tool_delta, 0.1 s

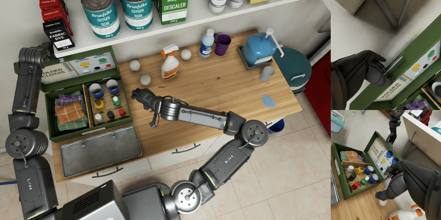R -101 887 383, -27 94 22, -74 -35 58, 53, tips 13 7 105, 18 72 105, 3 72 105, -10 73 102, -23 72 93. L -454 825 572, -2 99 13, 16 13 -98, 38, tips 13 -20 104, 17 -87 105, 4 -54 105, -10 -56 103, -23 -75 92. Base. Camera 2077, 1 93 37, 100 -1 0

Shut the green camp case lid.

R500500500500500500501t500500500i500500500m500499500r500500500l499503499 L499498500500500500496t500498500i500500500m500505500r500506500l500500500 B500500500
